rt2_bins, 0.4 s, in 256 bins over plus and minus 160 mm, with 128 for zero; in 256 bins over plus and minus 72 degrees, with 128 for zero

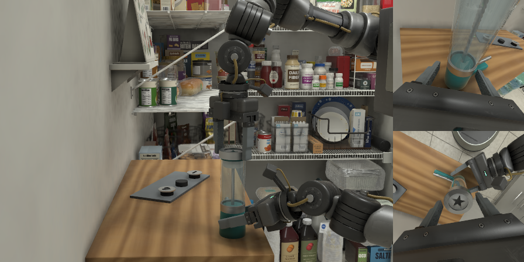R 538 30 195, 0 -1 -100, -60 80 -1, 78. L 532 33 42, 76 -54 -37, -58 -82 0, 84. Camera 670 1042 415, -5 -98 -17, -100 5 0

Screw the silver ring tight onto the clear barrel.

0 119 122 160 129 123 132 74 97 150 138 130 131 128 60
